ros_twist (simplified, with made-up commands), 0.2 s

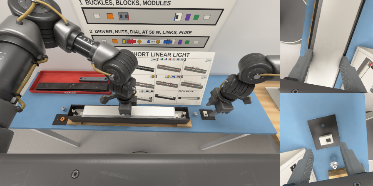R 390 -366 921, 0 0 -100, -100 2 0, 48. L 371 58 952, 0 0 -100, 100 -2 0, 49. Base. Head 0 57. Camera 120 0 1499, 54 0 -84, 0 -100 0

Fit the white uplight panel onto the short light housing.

right_twist: {linear: {x: 0.000, y: 0.000, z: 0.000}, angular: {x: 0.00, y: 0.00, z: 0.00}}
right_gripper: {position: 0.048}
left_twist: {linear: {x: 0.001, y: 0.003, z: -0.019}, angular: {x: 0.00, y: 0.00, z: 0.00}}
left_gripper: {position: 0.041}
cmd_vel: {linear: {x: 0.000, y: 0.000}, angular: {z: 0.00}}
head: {pan: 0.00, tilt: 0.00}
